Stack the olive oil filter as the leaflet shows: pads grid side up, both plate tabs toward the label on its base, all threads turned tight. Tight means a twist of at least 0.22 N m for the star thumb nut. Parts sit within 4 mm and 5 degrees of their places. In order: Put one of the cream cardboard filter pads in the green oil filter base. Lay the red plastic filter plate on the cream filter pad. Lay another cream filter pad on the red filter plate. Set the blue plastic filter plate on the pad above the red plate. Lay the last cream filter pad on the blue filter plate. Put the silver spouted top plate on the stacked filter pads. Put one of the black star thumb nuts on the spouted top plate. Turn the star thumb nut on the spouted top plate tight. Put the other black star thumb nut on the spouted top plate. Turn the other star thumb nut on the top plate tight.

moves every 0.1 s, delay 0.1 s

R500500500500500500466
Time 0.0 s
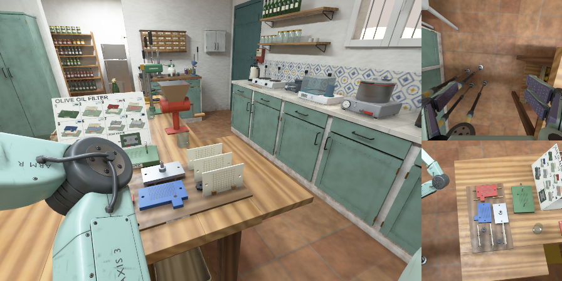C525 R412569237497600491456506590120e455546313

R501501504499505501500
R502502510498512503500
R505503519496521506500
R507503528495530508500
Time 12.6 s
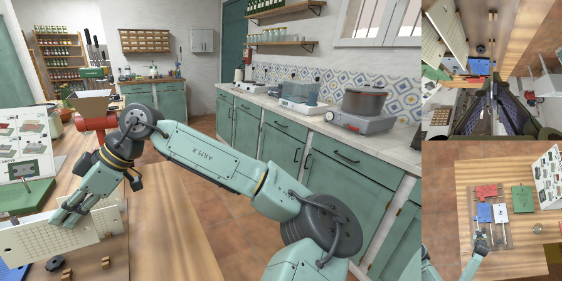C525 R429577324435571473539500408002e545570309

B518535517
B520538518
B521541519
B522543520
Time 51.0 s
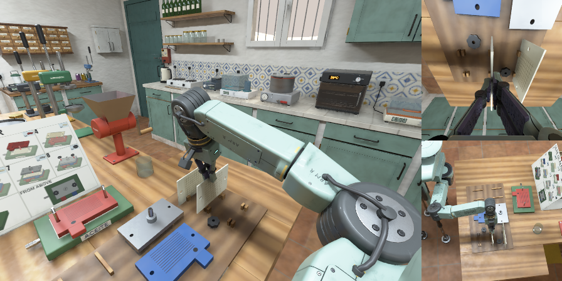C525 R499587373514596522420497560002e551555298

R469480470483499522500e498498500
R462482465481499525500e500501500
R458481462480500526500e501509503
R455480461479502527500e502518507
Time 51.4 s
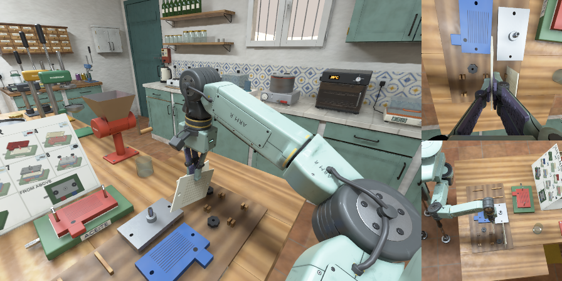C525 R486578360483599500422487561002e551556299

R453479461479504527500
R452477464479506527500
R451474466477508527500
R453472472477510526500e503523505
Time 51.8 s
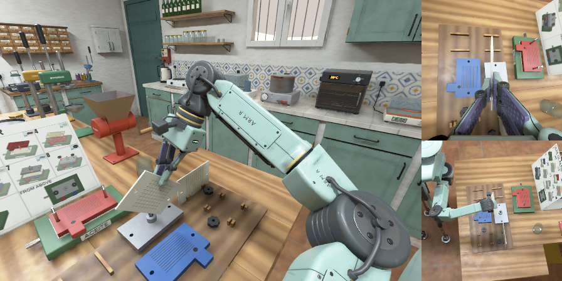C525 R467569345448582476433478571002e552565302

R454471479477513524500
R456470487475516523500
R458471496474518523500
R461476506473520521500
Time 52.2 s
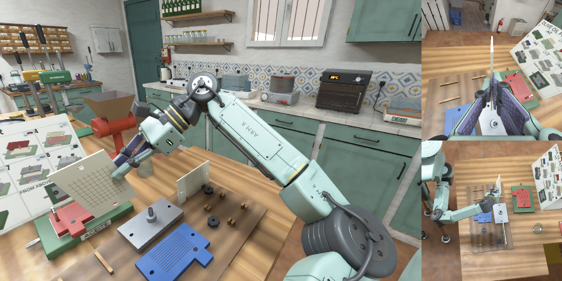C525 R449557337420550467454486588002e553574304

R463481515472522519500e506519497
R467489524471524516500e507514495
R471498531469525514500
R474510535467525511500
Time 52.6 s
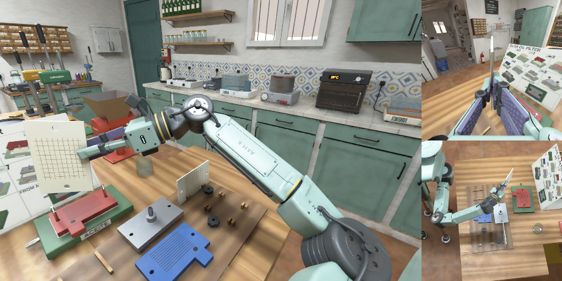C525 R434550344403518481484515598002e555580303

R475523538464525509500
R477535536462525507500
R480544531460524506500
R483552522457522505500
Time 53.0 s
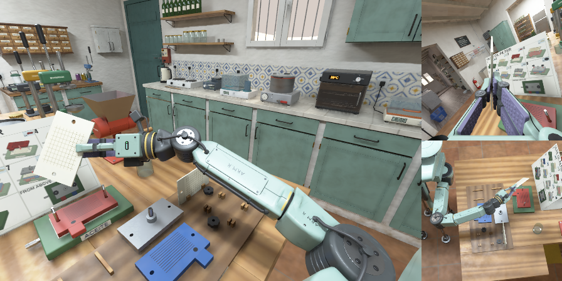C525 R424560359401503510510561578002e556579301

R486555512457519505500
R489555502456516506500
R492550494459514507500
R494542490465510507500
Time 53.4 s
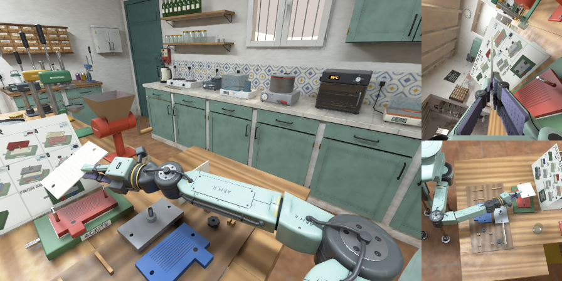C525 R418581363405507531516595526003e556573300

R496533489474507506500
R498522493484504503500
R499513496493502501500
hold
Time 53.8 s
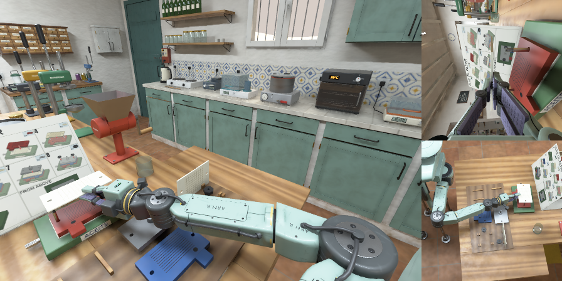C525 R417593359408512537510599493003e556575301

hold
hold
R500500500
hold
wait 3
